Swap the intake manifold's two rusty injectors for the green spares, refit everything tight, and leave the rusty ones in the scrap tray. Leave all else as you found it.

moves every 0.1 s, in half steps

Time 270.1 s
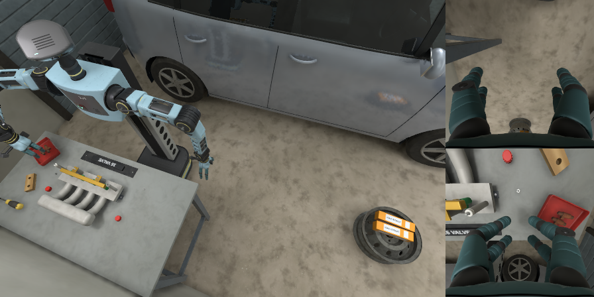C562 R241739375500600500406500535027t518478631i519521631m481522631r481478631e205678442 L453818382500600500525500597112t518566631i519434631m481434631r481566631e450686383

R492502471497518498500t500478500i500522500m500521500r500479500 L504498509499526502500
R483506437494536494500t500481500 L507498519500552500500
R472512398490558489500 L511500531500582500500
R467518368488574485500 L515500540499606502500
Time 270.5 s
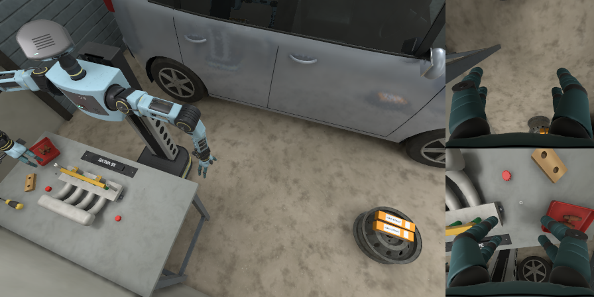C562 R238740363504600496417506555067t518458631i519542631m481541631r481459631e205677436 L455818385500600500556500583112t518566631i519434631m481434631r481566631e450686383

R465524353487584483500 L516500546499622502500
R469534350487586480500e522508405 L518500547499628502500
R474548356488584478500e527516408 L516500550499630502500
R483562369489578476500e534524413 L516498553500630500500
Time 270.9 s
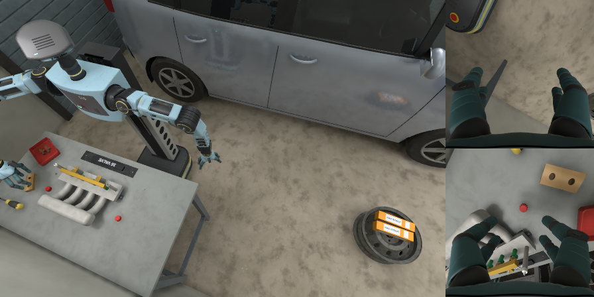C562 R234747338512598488453517587069t518457631i519543631m481542631r481458631e209678420 L457818393499600500597501524112t518566631i519434631m481434631r481566631e450687383

R489576378491574478500 L518498554500630500500
R495584388491570478500 L519498557500628500500
R499588393493566477500 L518500558500628500500
R501580408493556477500 L516500562498628499500
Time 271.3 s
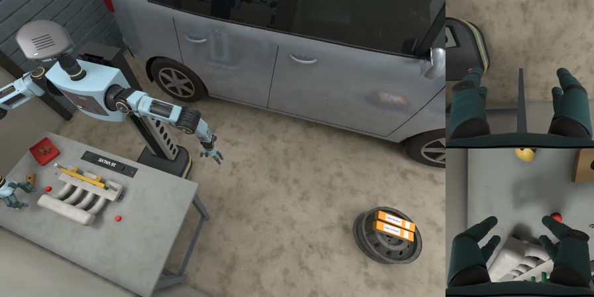C562 R234760318519596479493523597069t518457631i519543631m481542631r481458631e217685405 L460818402499600500587501451112t518566631i519434631m481434631r481566631e450689384

R501564430495544482500 L516500564498630499500
R500542455496530488500 L520498567498630499500
R499522478 L518498568498630499500
R500508493497508498500 L518498568498630499500
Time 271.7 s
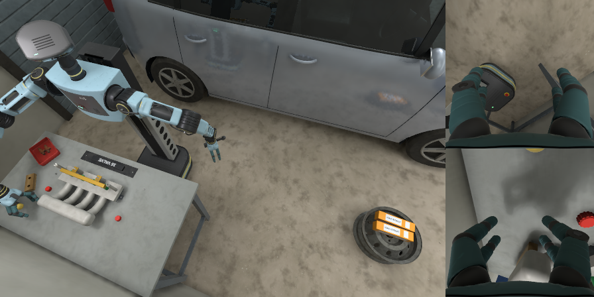C562 R234767310522594474511524596069t518457631i519543631m481542631r481458631e223692398 L463818413499600500529500404112t518566631i519434631m481434631r481566631e450693384

L517500567498630499500
L517500567500630500500
R499500502 L518500568501630498500
L517500567498630499500
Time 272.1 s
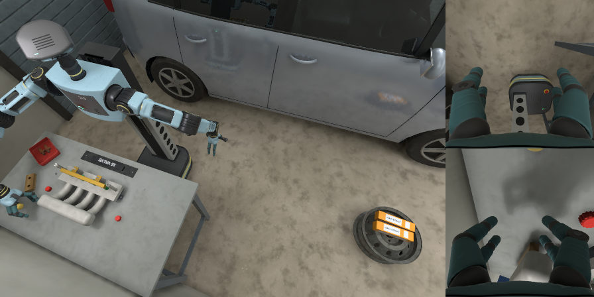C562 R234768310522594473512525596069t518457631i519543631m481542631r481458631e223692398 L466818424499600500456499410112t518566631i519434631m481434631r481566631e449698386

L517500567498628499500
L517498567498628499500e497530527
L517498567498630499500e499528532
L517498567498630499500
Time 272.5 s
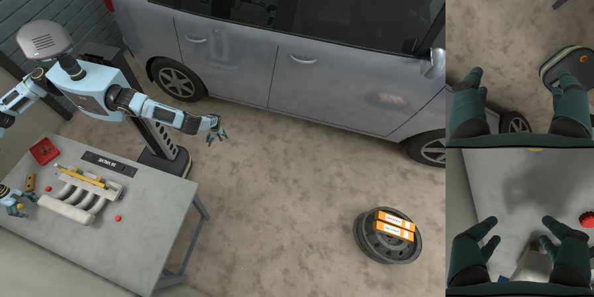C562 R234768310522594473511525596069t518457631i519543631m481542631r481458631e223692398 L469818435499600500406499465112t518566631i519434631m481434631r481566631e448704390

L518500566498626499500
L515500559499612497500
L511500547501588498500
L507498530501558498500
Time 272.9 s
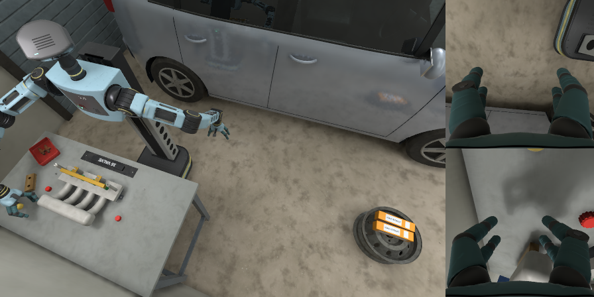C562 R234768310522594473511525596069t518457631i519543631m481542631r481458631e223692398 L471818444499600500403499526112t518566631i519434631m481434631r481566631e447710395

L504498517500530500500
hold
L501500503500504500500
hold
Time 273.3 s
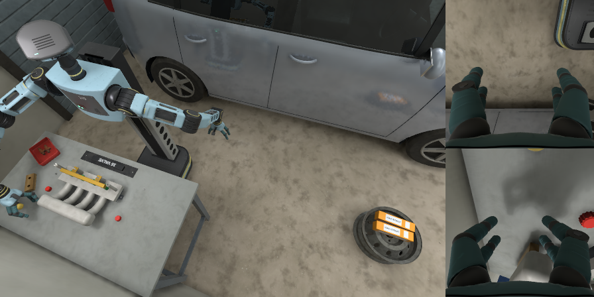C562 R235768310522594473511525596069t518457631i519543631m481542631r481458631e223692398 L471818446499600500406499534112t518566631i519434631m481434631r481566631e447710396

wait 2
L499500502
R498500503 L496500502
R496500502
L496500502
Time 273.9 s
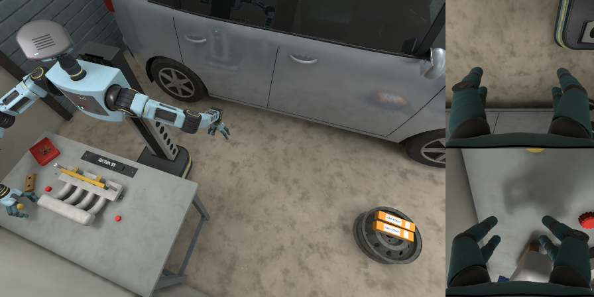C562 R234768310522594473511525596069t518457631i519543631m481542631r481458631e223693398 L471818446499600500406499534112t518566631i519434631m481434631r481566631e447710396

hold
hold
R495480511504496505500
R492456521506490509500 L499500502
R486422541511478516500
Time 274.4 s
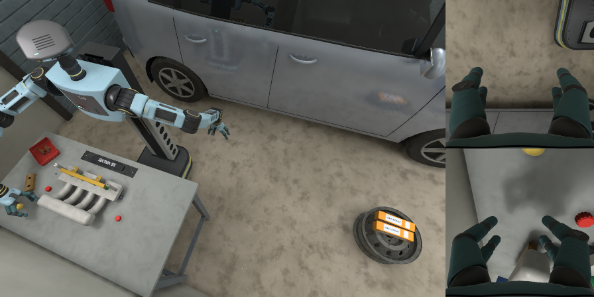C562 R234765311520595475509524597069t518457631i519543631m481542631r481458631e222691399 L471818446499600500406499534112t518566631i519434631m481434631r481566631e447710396

R482398562514468523500
R483394591515454526500
R489402616515444526500
R494424638511436524500
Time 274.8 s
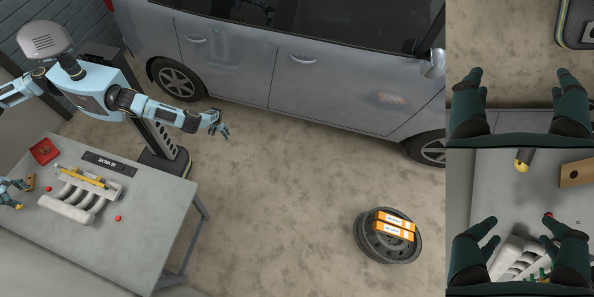C562 R231749324511598485484517597069t518457631i519543631m481542631r481458631e215680407 L471818446499600500406499534112t518566631i519434631m481434631r481566631e447710396

R501444652509430520500e451466611
R505460661508426514500e457476624
R510466665509424513500
R512470666508424510500
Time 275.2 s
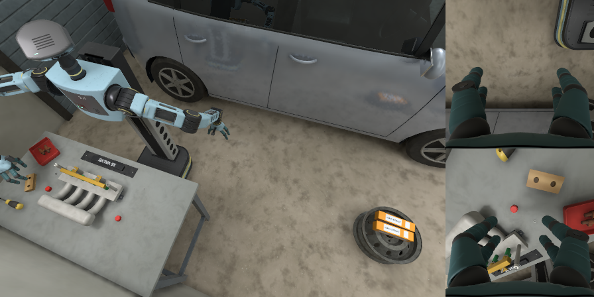C562 R231741350505600492445510583069t518457631i519543631m481542631r481458631e207676427 L471818446499600500406499534112t518566631i519434631m481434631r481566631e447710396

R512470666508424510500
R511472663509426508500
R511474656511428509500
R510478627510440506500
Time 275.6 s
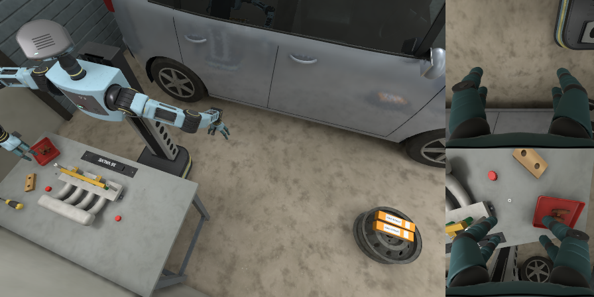C562 R232736377501600496415503552069t518457631i519543631m481542631r481458631e205679451 L471818446499600500406499534112t518566631i519434631m481434631r481566631e447710396

R507486594510456504500
R504492554506474501500
hold
hold
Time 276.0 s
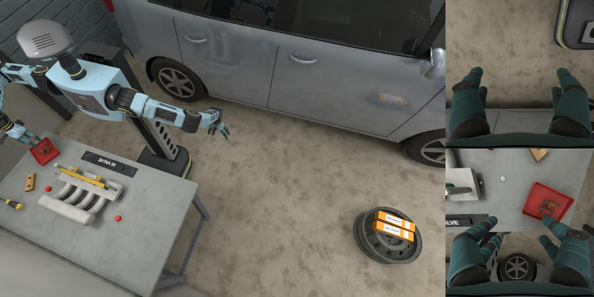C562 R233734389500600499406500535069t518457631i519543631m481542631r481458631e207682461 L471818446499600500406499534112t518566631i519434631m481434631r481566631e447710396

hold
hold
hold
hold
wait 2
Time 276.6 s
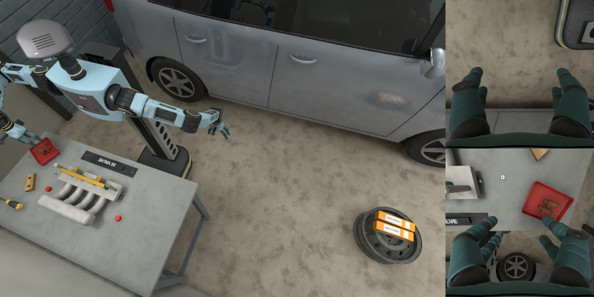C562 R233734389500600500406500534069t518457631i519543631m481542631r481458631e207682461 L471818446499600500406499534112t518566631i519434631m481434631r481566631e447710396

B500502501
B500506504
B499513507
B498520511
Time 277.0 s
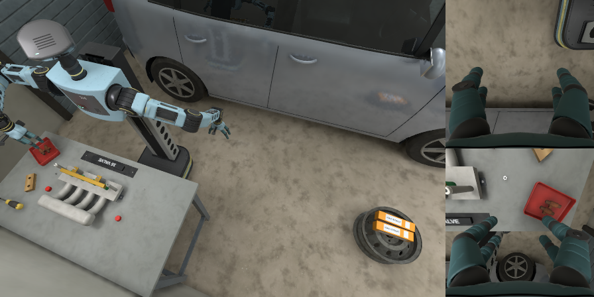C562 R235734388500600500406500533069t518457631i519543631m481542631r481458631e210682459 L473817447500600500406500533112t518566631i519434631m481434631r481566631e450710397

B498527516
B497534520
B496540522
B496545525
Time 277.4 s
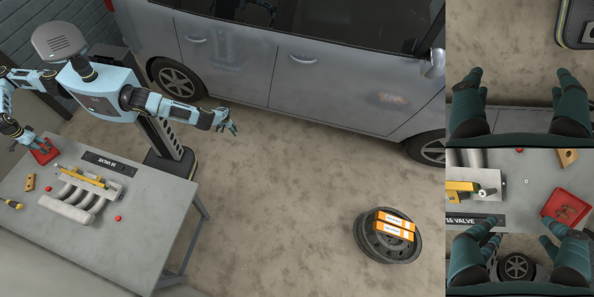C562 R252734379500600500404500528069t518457631i519543631m481542631r481458631e222682449 L486818451499600500404499528112t518566631i519434631m481434631r481566631e466710400

B496550529
B495554532
B494558533
B494562535
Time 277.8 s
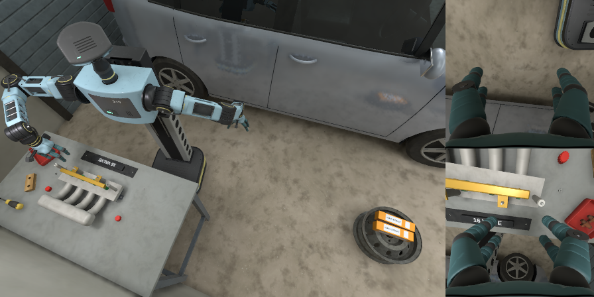C562 R281734366500600500402500519069t518457631i519543631m481542631r481458631e245682433 L507818460499600500402499519112t518566631i519434631m481434631r481566631e492710407

B493565537
B493567539
B493568539
B493568539
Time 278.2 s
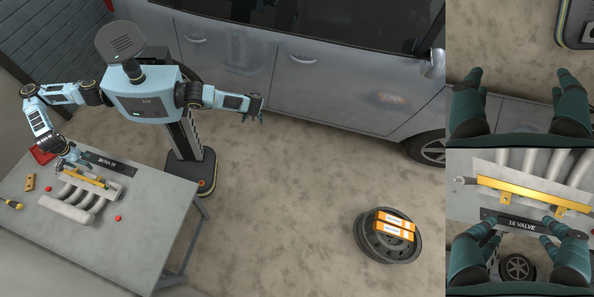C562 R319734354500600500400500507069t518457631i519543631m481542631r481458631e275682416 L533818474499600500400499507112t518566631i519434631m481434631r481566631e523710419

B493568539
B493567539
R499500502 B493565538
B493563536
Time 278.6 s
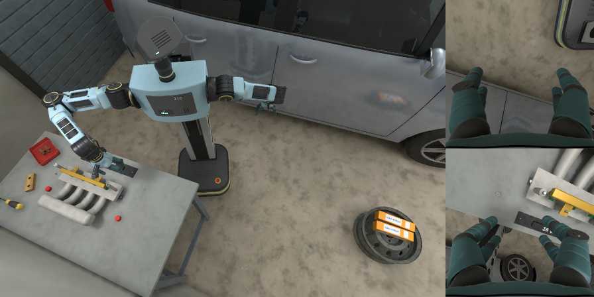C562 R358734347500600500400500496069t518457631i519543631m481542631r481458631e307682403 L556818490499600500400499496112t518566631i519434631m481434631r481566631e553710435

B494560534
B495556532
B495552530
B496548527
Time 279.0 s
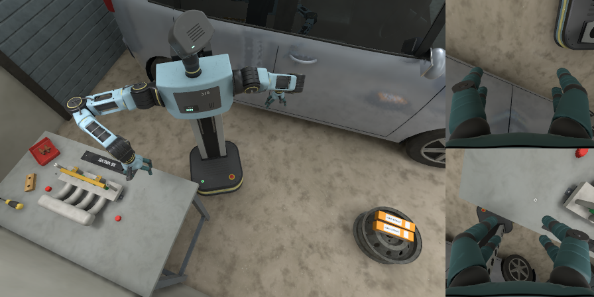C562 R392734344500600500401500486069t518457631i519543631m481542631r481458631e335682395 L575818507499600500401499486112t518566631i519434631m481434631r481566631e577710452

B496542524
B497536521
B497530518
B498524514
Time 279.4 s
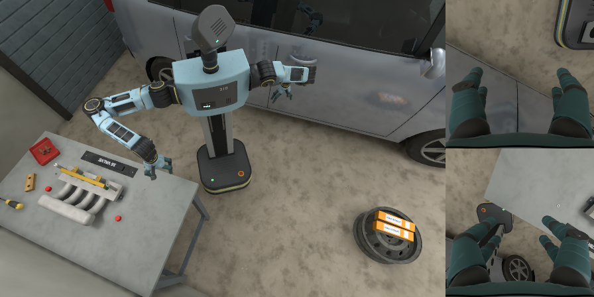C562 R414734344500600500402500479069t518457631i519543631m481542631r481458631e354682392 L586818519499600499402499479112t518566631i519434631m481434631r481566631e592710464

B499517510
B500510505
B500503502
B502500504
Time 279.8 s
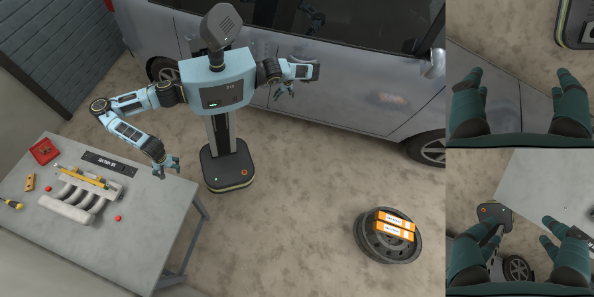C562 R421734344500600500403499477069t518457631i519543631m481542631r481458631e360682391 L589818522499600499403499477112t518566631i519434631m481434631r481566631e596710467

B505500509
B508502515
B511503520
B515503526
